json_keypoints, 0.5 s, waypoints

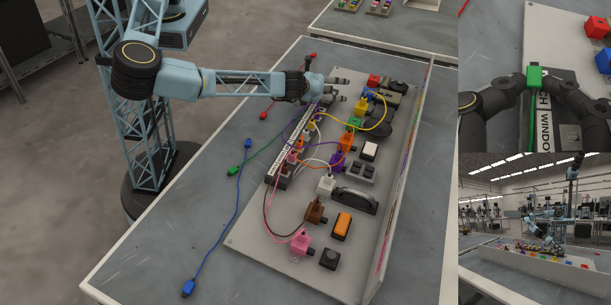R 655 -59 59, 40 78 -48, 91 -35 21, 14, tips 0 -21 176, 30 94 176, 0 17 177, -30 94 176. Base. Camera 528 -1200 773, -13 71 -69, 98 18 0
{"arm": {"points": [606.9, -152.1, 116.6, 639.8, -52.9, 55.1, 671.1, -64.7, 62.3], "thumb": [0.0, -20.7, 175.5], "index": [30.3, 94.1, 176.5], "middle": [0.0, 16.7, 176.7], "ring": [-30.3, 94.2, 176.2]}, "base": [0.0, 0.0, 0.000]}

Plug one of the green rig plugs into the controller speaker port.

{"arm": {"points": [607.8, -155.0, 108.3, 646.8, -54.3, 55.1, 665.3, -61.2, 59.2], "thumb": [0.0, -9.4, 171.5], "index": [30.3, 94.2, 176.4], "middle": [0.0, 0.1, 171.0], "ring": [-30.3, 94.3, 176.1]}}
